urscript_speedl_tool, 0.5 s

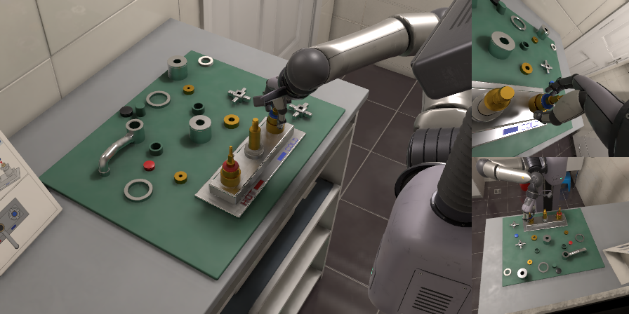R 89 736 850, 0 100 -1, -27 1 96, 42, tips 13 12 105, 20 66 105, 6 67 105, -8 35 51. Camera 815, 1 71 70, 100 -1 0

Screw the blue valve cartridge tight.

speedl(in_tool([-0.003, -0.001, 0.000, -0.01, -0.02, -1.92]), a=5)
rq_move(122)
set_thumb([0.000, 0.000, 0.000])
set_index([0.000, 0.000, 0.000])
set_middle([0.000, 0.000, 0.000])
set_ring([0.000, -0.002, 0.006])
